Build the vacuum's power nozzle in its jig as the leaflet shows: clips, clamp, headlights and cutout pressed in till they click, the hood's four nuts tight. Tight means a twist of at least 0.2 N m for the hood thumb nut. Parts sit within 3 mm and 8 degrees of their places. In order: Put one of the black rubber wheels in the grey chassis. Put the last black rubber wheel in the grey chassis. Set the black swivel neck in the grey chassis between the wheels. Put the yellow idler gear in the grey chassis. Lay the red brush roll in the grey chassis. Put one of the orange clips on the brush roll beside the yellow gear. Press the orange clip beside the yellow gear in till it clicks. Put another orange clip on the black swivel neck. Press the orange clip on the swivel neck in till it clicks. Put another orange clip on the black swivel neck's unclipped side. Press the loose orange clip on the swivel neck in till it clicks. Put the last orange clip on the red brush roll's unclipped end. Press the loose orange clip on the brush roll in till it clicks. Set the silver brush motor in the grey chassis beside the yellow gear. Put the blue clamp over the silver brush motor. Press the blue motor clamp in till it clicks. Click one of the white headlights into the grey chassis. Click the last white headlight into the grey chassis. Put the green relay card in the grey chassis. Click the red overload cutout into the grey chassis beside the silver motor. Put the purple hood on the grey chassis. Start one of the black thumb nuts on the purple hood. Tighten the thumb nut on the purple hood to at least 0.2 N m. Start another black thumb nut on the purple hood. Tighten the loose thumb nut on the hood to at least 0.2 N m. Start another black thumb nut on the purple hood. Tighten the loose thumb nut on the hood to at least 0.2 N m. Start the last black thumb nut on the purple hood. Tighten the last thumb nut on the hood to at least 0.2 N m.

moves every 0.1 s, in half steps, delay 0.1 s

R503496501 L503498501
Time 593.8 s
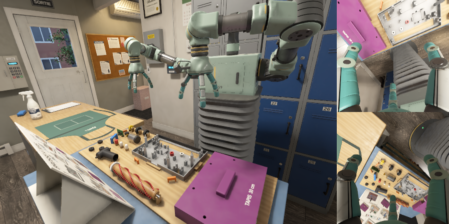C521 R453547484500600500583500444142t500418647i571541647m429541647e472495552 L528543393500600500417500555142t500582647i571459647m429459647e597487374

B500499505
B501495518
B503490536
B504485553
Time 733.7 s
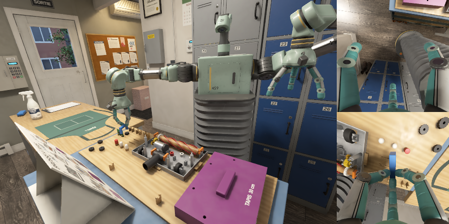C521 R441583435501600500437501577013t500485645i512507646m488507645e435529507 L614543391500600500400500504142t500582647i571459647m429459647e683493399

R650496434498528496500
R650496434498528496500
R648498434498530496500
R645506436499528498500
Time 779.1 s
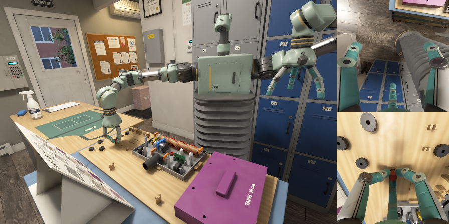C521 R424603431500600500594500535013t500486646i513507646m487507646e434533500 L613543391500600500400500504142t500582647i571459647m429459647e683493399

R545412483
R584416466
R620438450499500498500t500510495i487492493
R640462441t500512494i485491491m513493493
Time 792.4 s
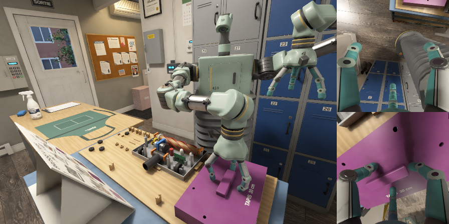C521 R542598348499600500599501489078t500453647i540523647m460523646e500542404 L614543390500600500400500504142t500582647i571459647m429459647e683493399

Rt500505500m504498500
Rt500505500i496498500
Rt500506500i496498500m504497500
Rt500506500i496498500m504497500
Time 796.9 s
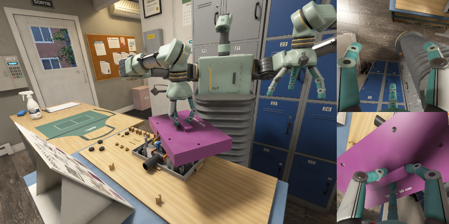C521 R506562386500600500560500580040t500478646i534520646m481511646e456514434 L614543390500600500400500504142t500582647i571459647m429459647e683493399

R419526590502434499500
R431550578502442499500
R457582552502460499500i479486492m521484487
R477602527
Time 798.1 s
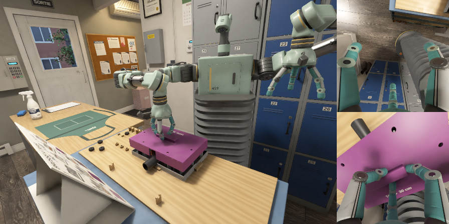C521 R489587405500600500516500599040t500478646i534519646m480510646e441528456 L614543391500600500400500504142t500582647i571459647m429459647e683493399

hold
R503496501
R504496500
hold
Rm520483487
hold
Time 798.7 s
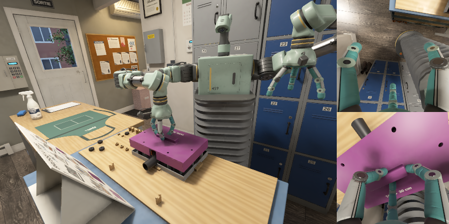C521 R489587405500600500516500599040t500478646i534519646m480510646e441528455 L614543391500600500400500504142t500582647i571459647m429459647e683493399

hold
R500496504499500498500
hold
R500500504496502497500
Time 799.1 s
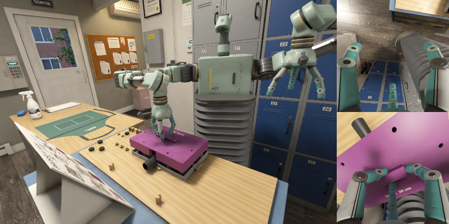C521 R489587405500600500516500599040t500478646i533519645m480510646e441528455 L614543390500600500400500504142t500582647i571459647m429459647e683493399

R500504504
R502508504
R502508504500500500500
R501508502t499519491i481487493m521484486
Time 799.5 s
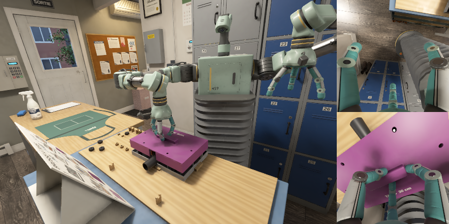C521 R489588405501600499517501599040t500478646i533519645m480510646e441529457 L614543391500600500400500504142t500582647i571459647m429459647e683493399

R501508502
R501508502
R501510502
R501510502
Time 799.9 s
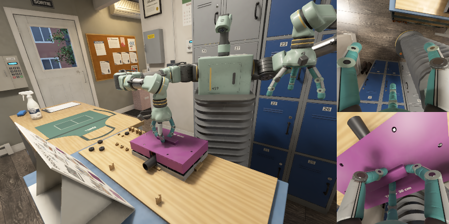C521 R489590405501600499516501599040t500478646i534519645m480510646e441530457 L614543391500600500400500504142t500582647i571459647m429459647e683493399

R501510502
R501506502
hold
hold
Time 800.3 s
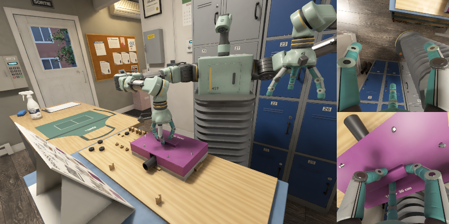C521 R489593405501600499516500599040t500478646i534519645m480510646e441531456 L614543390500600500400500504142t500582647i571459647m429459647e683493399

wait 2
R501500502t500510496i490493498m511491494
R501498502t500499500i499500500m501500500
Rt500498500i501501500m499501500
R501492502t500497500i502501500m498501500
R501466502t500497500i503502500m497501500
R495438503500496500500t500502499i497498500m504499499
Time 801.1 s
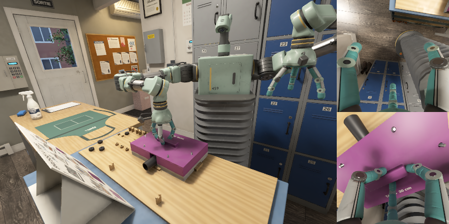C521 R489592405501600499516500599044t500475646i535520646m478512646e441531456 L614543391500600500400500504142t500582647i571459647m429459647e683493399

R459428511500482500500t500511497i486492498m514493495
R416440519500464500500t500518493i477487493m523488489
R375464527500450500500t500518492i476486491m522488487
R357482530500440500500t500493503i501501502m491506504
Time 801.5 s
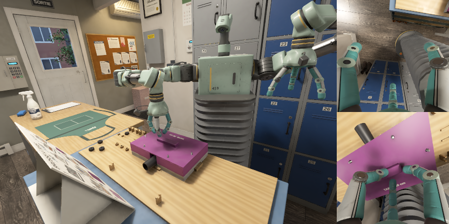C521 R484583406501600499508501600023t500483643i525514644m489506642e439526461 L614543390500600500400500504142t500582647i571459647m429459647e683493399

R349494532500438500500i505503506
R346498531501436502500t500488505i509505506m484508508
R346498531499436503500t500495502i501500502m491504503
R348498530499436503500
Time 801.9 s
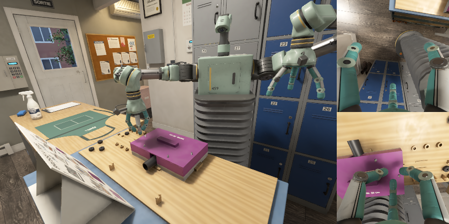C521 R459581411502600500474501596030t500478646i522513646m483511645e435524477 L613543391500600500400500504142t500582647i571459647m429459647e683493399

R348496530499436503500i498499501m498501501
R349500532501436502500
R350508531499436503500
R357526530499436503500
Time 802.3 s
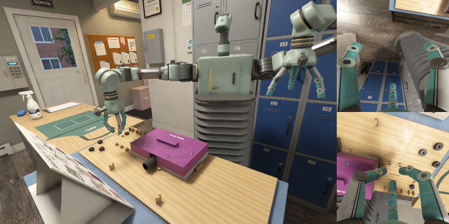C521 R433581415501600500441501581032t500476647i521512647m479512647e434525486 L614543391500600500400500504142t500582647i571459647m429459647e683493399

R379554526499440503500
R408580521499448503500e500514482
R445592511499466503500
R476584505
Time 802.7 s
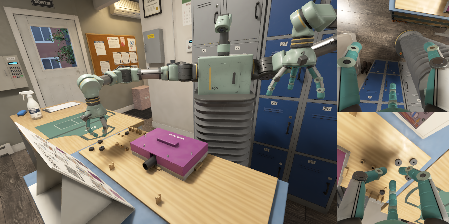C521 R411589420501600500417501556032t500476647i521512647m479512647e434527486 L613543391500600500400500504142t500582647i571459647m429459647e683493399

R495554503
hold
hold
hold
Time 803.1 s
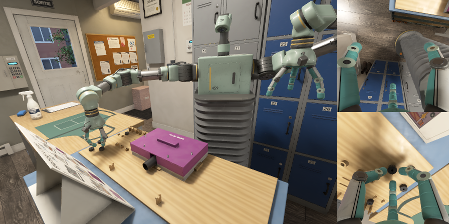C521 R407601420500600500413500549032t500476647i521512647m479512647e434529485 L613543391500600500400500504142t500582647i571459647m429459647e683493399

R503496501500500500500
hold
hold
R504510503
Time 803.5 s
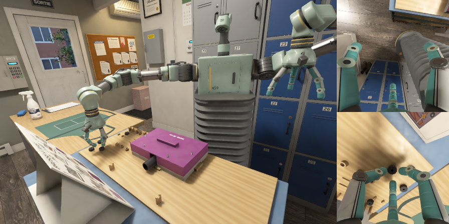C521 R407601420500600500413500549032t500476647i521512647m479512647e434529485 L613543391500600500400500504142t500582647i571459647m429459647e683493399

R506522504
R506532504
R504534503
R503526501
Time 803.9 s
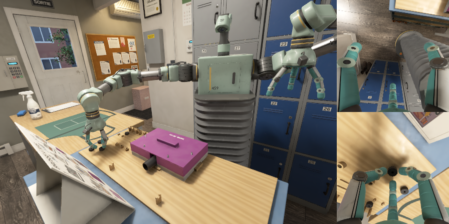C521 R407604421500600500413500549032t500476647i521512647m479512647e434530485 L613543391500600500400500504142t500582647i571459647m429459647e683493399

R503518501
R503506501
hold
hold
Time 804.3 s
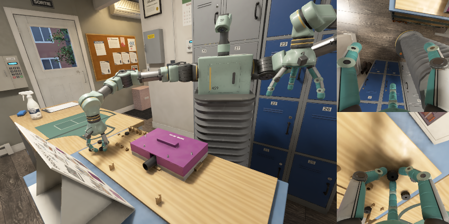C521 R407608420500600500413500549032t500476647i521512647m479512647e434531484 L613543391500600500400500504142t500582647i571459647m429459647e683493399

Rt500504500i496498500m504498500
Rt500505500i495497500m505497500
Rt500505500
Rt500505500i495497500m505497500
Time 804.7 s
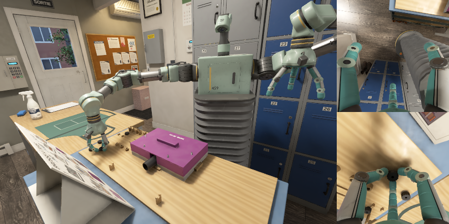C521 R407608421500600500413500549025t500480647i517510647m482510647e434531484 L613543391500600500400500504142t500582647i571459647m429459647e683493399

Rt500501499i498499499m502499499
Rt500505497i492495496m508496496
Rt500510495i486492492m514492492
Rt500514494i483490490m517490490
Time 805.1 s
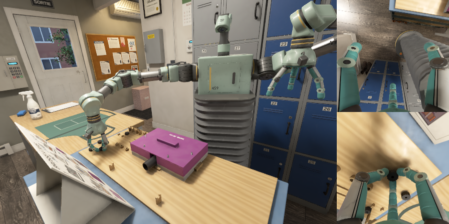C521 R407608421500600500413500549022t500481646i516509647m483510647e434531484 L613543391500600500400500504142t500582647i571459647m429459647e683493399

Rt500513494i484491491
hold
hold
hold
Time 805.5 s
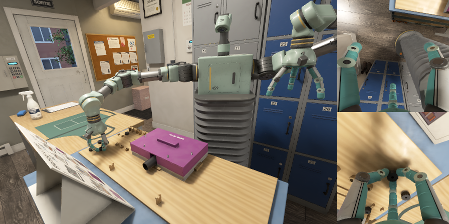C521 R407608421500600500413500549020t500482646i515508646m484510646e434531484 L613543391500600500400500504142t500582647i571459647m429459647e683493399

hold
R504496503
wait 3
R503466501
R507434501500494500500i484492491m515489491
R525400501500472500500
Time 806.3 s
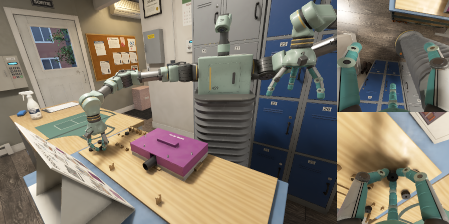C521 R408606421500600500413500549020t500482646i515508646m484510646e434531484 L613543391500600500400500504142t500582647i571459647m429459647e683493399

R547390501500442500500
R583404502500414500500
R612426501501396502500
R635458503503386501500
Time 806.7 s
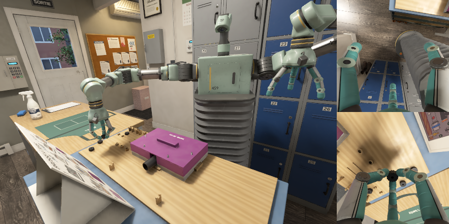C521 R416590421500600499402500517020t500482646i514509646m483509646e434527489 L614543391500600500400500504142t500582647i571459647m429459647e683493399

R643476501503384501500
R648492501502384499500i486491492m517491491
R648496501501384497500
R646498502501386497500e502484472
